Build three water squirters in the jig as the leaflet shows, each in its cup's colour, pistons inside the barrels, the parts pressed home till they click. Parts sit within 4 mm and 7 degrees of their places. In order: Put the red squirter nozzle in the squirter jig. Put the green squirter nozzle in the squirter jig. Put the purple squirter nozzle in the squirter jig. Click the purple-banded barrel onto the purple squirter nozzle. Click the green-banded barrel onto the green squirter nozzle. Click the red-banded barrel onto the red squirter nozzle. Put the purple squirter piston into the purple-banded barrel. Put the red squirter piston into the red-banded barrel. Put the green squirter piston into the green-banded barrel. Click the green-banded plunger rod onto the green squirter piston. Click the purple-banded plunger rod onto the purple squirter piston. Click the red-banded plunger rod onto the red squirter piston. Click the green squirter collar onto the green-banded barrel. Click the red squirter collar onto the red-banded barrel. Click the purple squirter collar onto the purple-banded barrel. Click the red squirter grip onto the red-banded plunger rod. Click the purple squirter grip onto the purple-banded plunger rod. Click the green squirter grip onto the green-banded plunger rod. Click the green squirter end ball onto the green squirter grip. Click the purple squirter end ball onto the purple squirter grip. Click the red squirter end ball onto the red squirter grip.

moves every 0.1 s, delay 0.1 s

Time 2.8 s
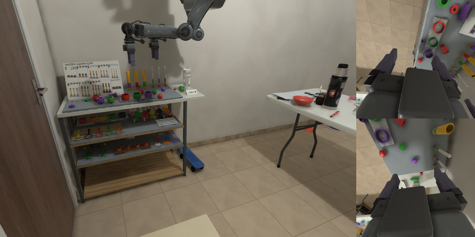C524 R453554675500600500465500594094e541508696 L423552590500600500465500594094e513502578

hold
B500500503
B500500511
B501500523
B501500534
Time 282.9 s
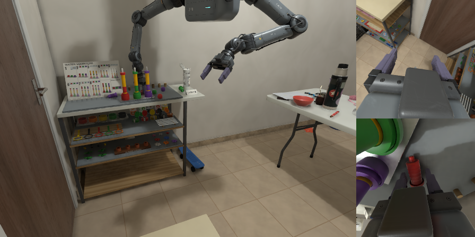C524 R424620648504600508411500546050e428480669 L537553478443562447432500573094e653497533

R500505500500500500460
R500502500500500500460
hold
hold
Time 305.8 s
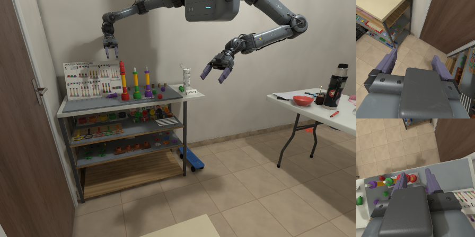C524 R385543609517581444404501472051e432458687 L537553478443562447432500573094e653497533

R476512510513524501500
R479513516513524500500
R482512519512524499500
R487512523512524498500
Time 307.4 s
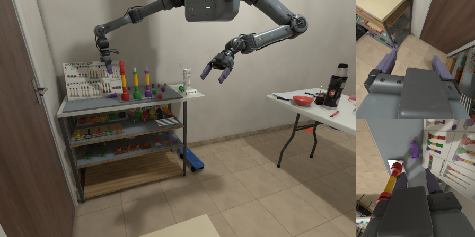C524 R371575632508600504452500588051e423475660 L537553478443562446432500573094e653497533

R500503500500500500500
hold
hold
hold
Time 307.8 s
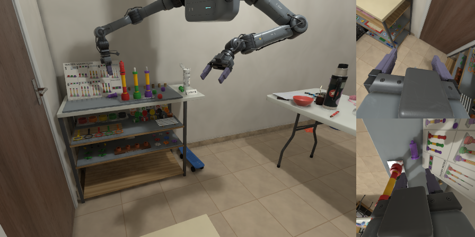C524 R371577632509600505453500589051e423476658 L537553478443562447432500573094e653497533

R500503500e500503500 L500504500e500504500
R500510500e500510499 L500510500e500510500
R500518500e500517499 L500517500e500517500
R501523500e500521498 L500523500e499521501
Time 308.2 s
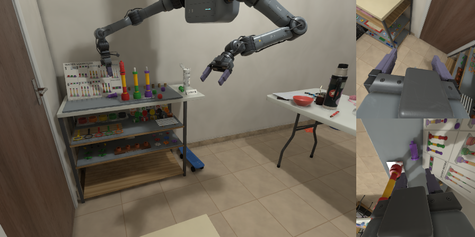C524 R371579632509600505453500588051e423478658 L537555478443562447432500573094e653499533

R500524500e500521497 L500524500e499522502
R500521500e500520498 L500521500e500520501
R500519500e500519499 L500519500e500519500
R500517500e500518500 L500517500e500518500
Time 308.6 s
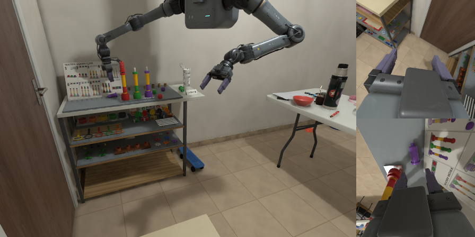C524 R371590632509600505453500588051e423488657 L537566478443562447432500573094e652508534

R500517500e500518500 L500518500e501518500
R500518500e500518500 L500518500e500518500
R500518500e499518500 L500517500e501518500
R500518500e499518500 L500518500e501519500
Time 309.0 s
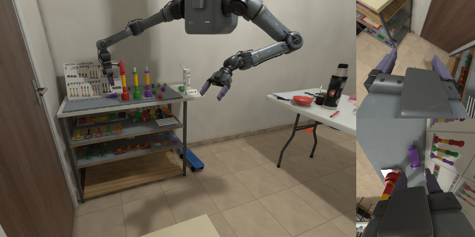C524 R371599632509600505453500588051e423496657 L537574478443562447432500573094e652516534

R500518500e500519500 L500519500e500519499
R500517500e500518501 L500517501e501518499
R500512500e500516503 L500512500e502516498
R500505500e500508503 Le502508498
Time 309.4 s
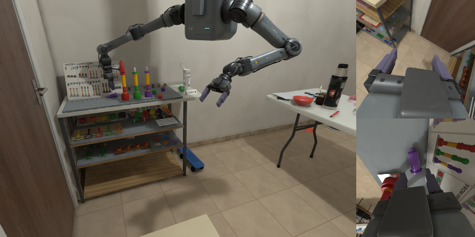C524 R371606632509600505453500588051e423504657 L537582478443562447432500573094e652525534

L500501500
hold
L500501500
hold
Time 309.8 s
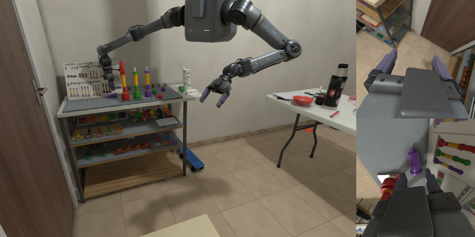C524 R371607632509600505453500588051e423506658 L537583478443562447432500573094e653527533

R500501500
R500504500
R500509500
R500517500500501500500
R500524499
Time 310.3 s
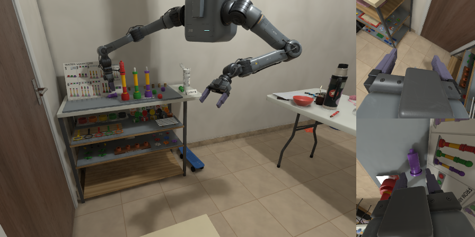C524 R371609632509600505453500589051e423507657 L537583478443562447432500573094e653527533

R500526499
R500524500
R499518501
R499511500500500501460
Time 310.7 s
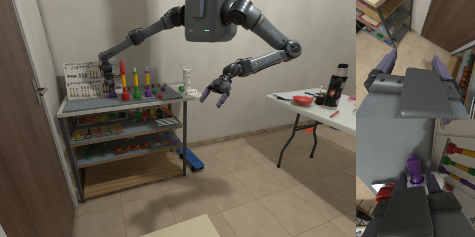C524 R371619632509600505454500589051e424513649 L537583478443562447432500573094e653527533

R500505499499500500460
R500502500500500500460
R499501500
R500501500500500500461
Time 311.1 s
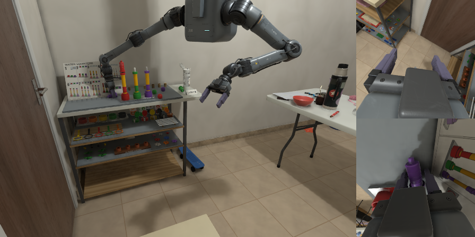C524 R371623632508600504454500589039e424515646 L537583478443562447432500573094e653527533

hold
hold
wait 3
R500499500 L500498500
R500495500e500494501 L500494500e500494500
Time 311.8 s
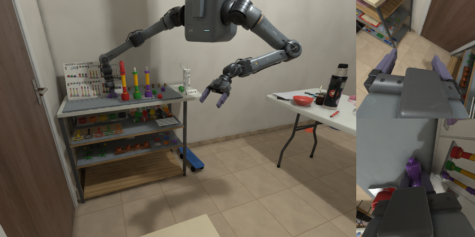C524 R370623632508600504454500589030e424515646 L537583478443562447432500573094e653527533

R500488500e500487501 L500488500e500488500
R500482500e500482501 L500483500e500482500
R500477500e500478503 L500478500e500479499
R500474500e500476506 L500475500e501478499
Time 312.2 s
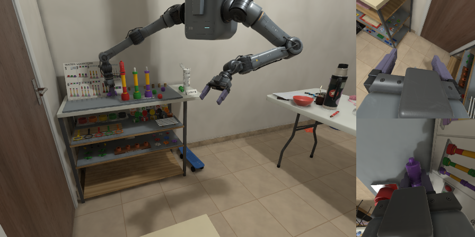C524 R370618632508600504454500589030e424510647 L537578478443562447432500573094e653522533

R500477500e500479503 L500478500e500479499
R500481500e500480500 L500480500e500480500
R501482500e500481500 L500481500e500481500
R500480500e500480501 L500480500e500481500
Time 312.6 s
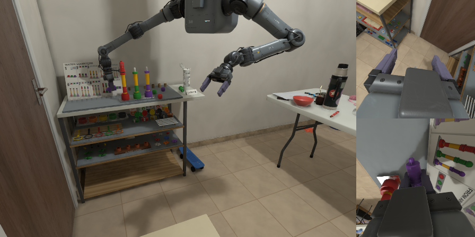C524 R370607632508600504454500589030e424500648 L537567478443562447432500573094e653512533

R500481501e500481500 L500481500e500481501
R500481500e500481499 L500482500e500481501
R500481500e500481499 L500481500e499481500
R500481500e500481500 L500481500e500481500
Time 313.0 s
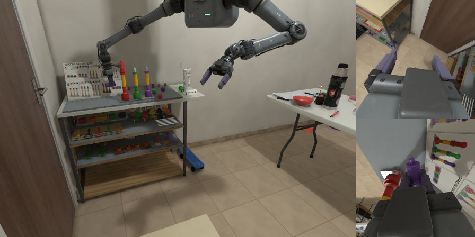C524 R371599632509600504454500589030e424491648 L538559478443562447432500573094e653504533

R500482500e500482499 L500482500e500481500
R500481500e500481500 L500481500e500481500
R500482500e500481500 L500482500e500482500
R500482500e500482499 L500483500e500482500
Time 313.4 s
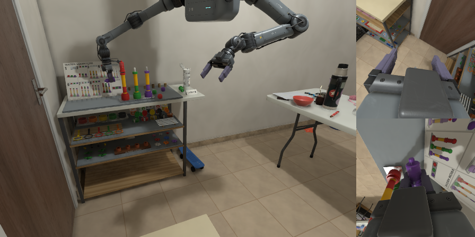C524 R370591632509600504454500589030e424483648 L538551478443562447432500573094e653495533

R500484500e501483497 L500484500e499482501
R500489500e501486493 L499488500e498485502
R500495500e501493495 L500495500
hold
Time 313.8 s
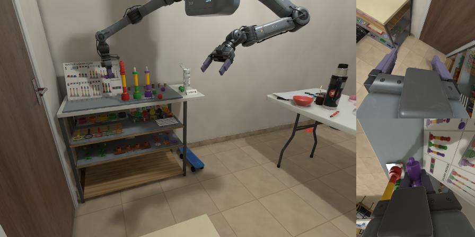C524 R370583632509600504454500589030e424475647 L537543478443562447432500573094e653488533

hold
hold
hold
hold
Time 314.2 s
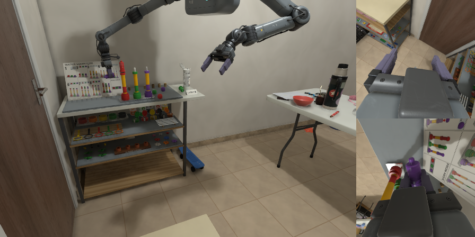C524 R370583632508600504454500589030e424475646 L537543478443562447432500573094e653487533

B500503494
B501509482
B502517467
B504524453
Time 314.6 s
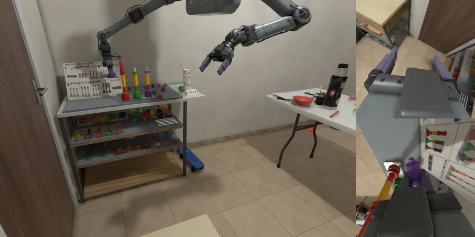C524 R373583637509600504458500591030e426475648 L534543477441562449435500576094e652487529

R501500499 B505530442
B506534435
B506536431
B506535430
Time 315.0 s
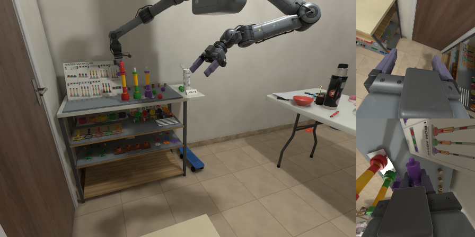C524 R388583654509600503472500596030e443475658 L522543471434562459447500585094e646487502

B506534433
B505531440
B504526449
B503519461
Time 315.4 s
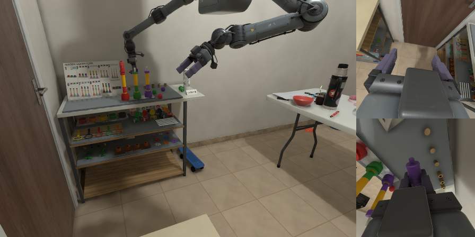C524 R410583672509600500493500600030e466475665 L504543466427562473466500594094e632487471

B502512476
B501505491
hold
hold
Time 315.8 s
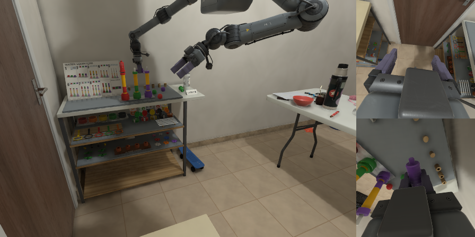C524 R420583678509600500501500600030e475475667 L496543465425562479474500596094e624487460

hold
hold
R499494497
R498488493500499502500
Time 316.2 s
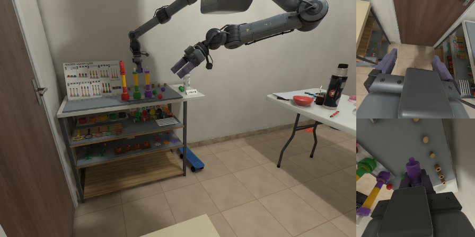C524 R420583678510600500501500600030e474475667 L497543465425562479473500596094e624487460

R496485487500498507500
R494483480500497512500e531492537
R492483478500497515500
R492484478500496517500
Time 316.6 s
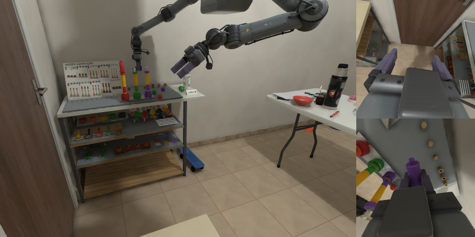C524 R418576671496600500497500600030e482471679 L497543465425562479474500596094e624487460

R494485477499495518500
R495486477499495518500
R496487478498496517500
R497486478498496518500
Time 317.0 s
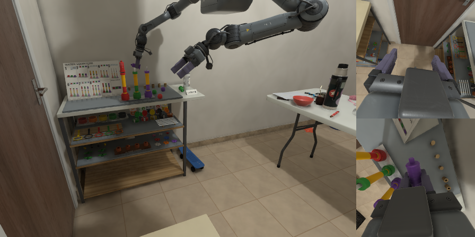C524 R416569662470595498491500600030e494466691 L497543465425562479474500596094e624487460

R499485478498495518500
R501484478498495518500
R502484479498495518500
R504484480497495518500
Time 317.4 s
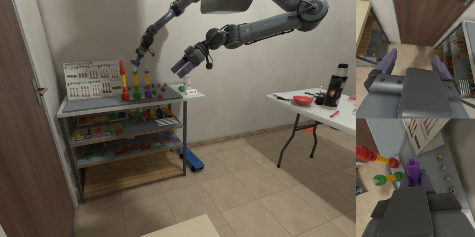C524 R416562652446584491484500599030e501461697 L497543465425562479474500596094e624487460

R505483480497495518500
R506483481497496518500
R507483481496496518500
R509483482496496518500
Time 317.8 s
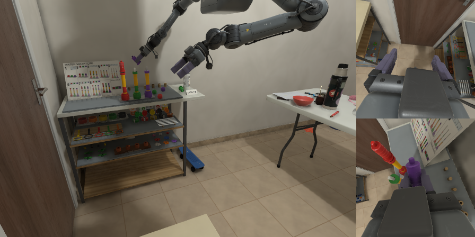C524 R419555643427566483477500597030e506458700 L497543465425562479473500596094e624487460

R511483483496496518500
R512483484496495518500
R513483484495495517500
R514483484495496517500
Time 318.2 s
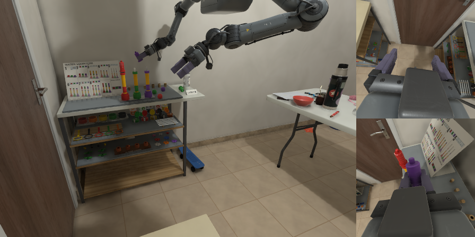C524 R424547636414543473470500595030e509461700 L497543465425562479473500596094e624487460

R516485485495496518500
R518488486494495518500
R519496486494495517500
R518504487494496516500e505535485
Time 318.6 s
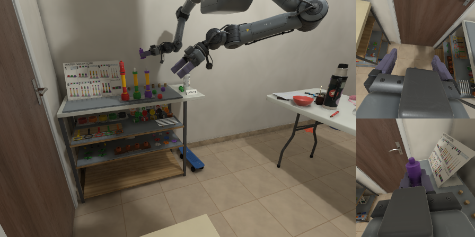C524 R432541630408518465464500593030e512470698 L497543465425562479473500596094e624487460

R514514490496497512500e504535482
R508522495497498508500e504532482
R503521498
R501515499500500501500
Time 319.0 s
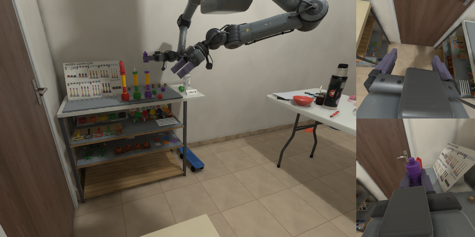C524 R438548627408501460460500592030e514484691 L497543465425562479473500596094e624487460

hold
R500502500
hold
R499500500
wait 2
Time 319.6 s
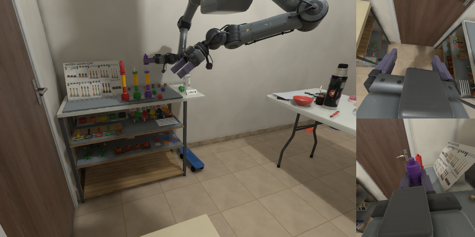C524 R438551627408500460460500592030e515488689 L497543465425562479473500596094e624487460

hold
R502505502
R503509504
R503512503e508509495
R501512501e509510494
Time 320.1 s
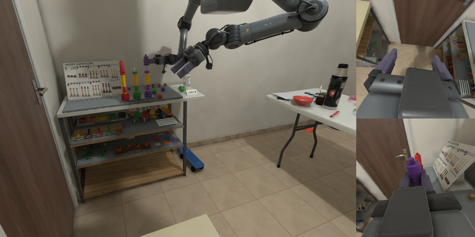C524 R438553628408501460460500592030e516489688 L497543465425562479473500596094e624487460

R501513500
R500512500
R500510500
R500508500
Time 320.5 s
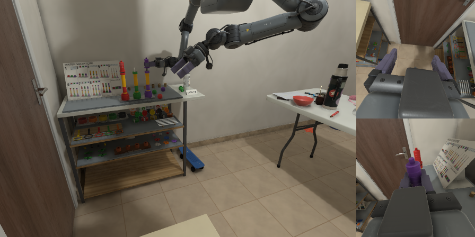C524 R439558628408500460460500592030e518493685 L497543465425562479473500596094e624487460

R500505500
hold
hold
hold
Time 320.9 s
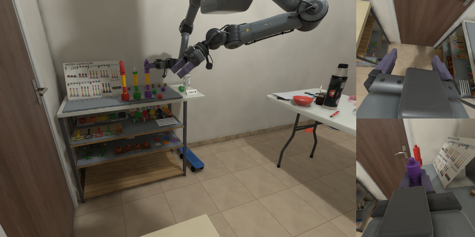C524 R439561628408500460460500592030e519495684 L497543465425562479473500596094e624487460

hold
R500502500
R500504500
R502507500
R505511500
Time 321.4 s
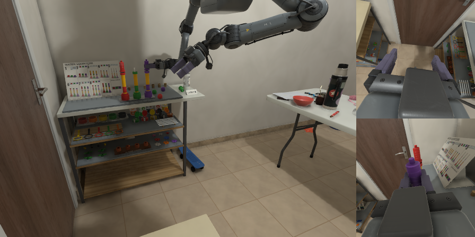C524 R438561628408499460460500592030e519496683 L496543465425562479473500596094e624487460

R507514499
R508516498
hold
hold
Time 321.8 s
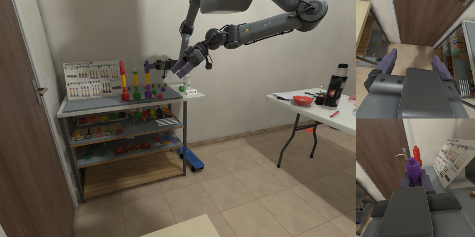C524 R439562628408497461461500592030e520497682 L496543465424562479473500596094e624487460

R504510498
R502504498
R501501499
R501496500
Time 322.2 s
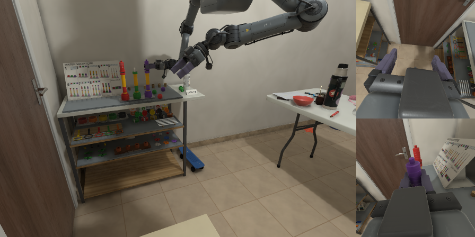C524 R438561628408499460460500592030e520497683 L496543465425562479473500596094e624487460

R500485500
R500475501
R500476501
R501482500
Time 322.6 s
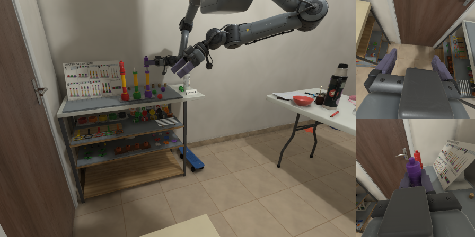C524 R438554628408500460460500592030e519491687 L496543465425562479473500596094e624487460

R501490500
hold
hold
hold
hold
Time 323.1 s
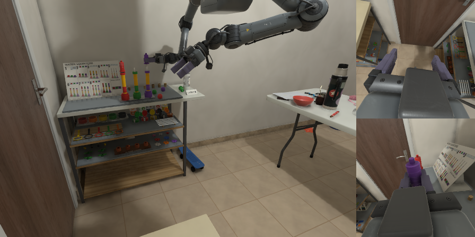C524 R439550628408500460460500592030e518487690 L497543465425562479473500596094e624487460

R500506500500500499500
R500512500
R501519500
R501524500
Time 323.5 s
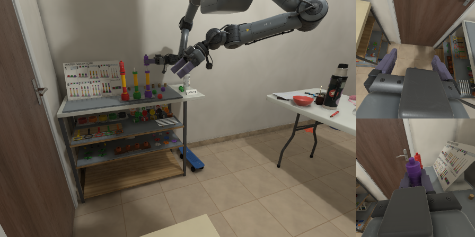C524 R438554628408500460460500592030e518489689 L497543465425562479473500596094e624487460

R501521500
R500514500500500499517e498508492
R500507500
R500503500
